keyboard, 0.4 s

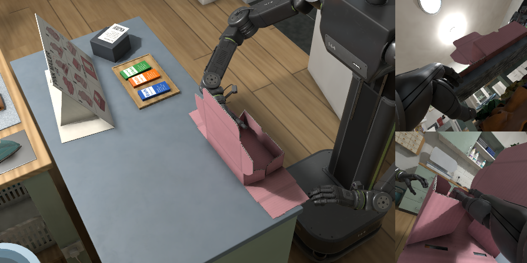R 64 1212 1052, 30 83 -46, 10 -51 -85, 41, tips 58 74 73, 29 122 78, 5 132 82, -20 124 79, -41 104 69. L 315 1284 837, -90 44 -2, 44 90 1, 55, tips 13 -5 104, 18 -73 105, 3 -73 105, -10 -74 102, -23 -75 91. Base. Camera 2089, -4 75 66, 100 5 0

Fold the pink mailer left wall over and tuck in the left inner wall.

R> z5 little -1 0 0 L> a33 r13 s4 l1 x1
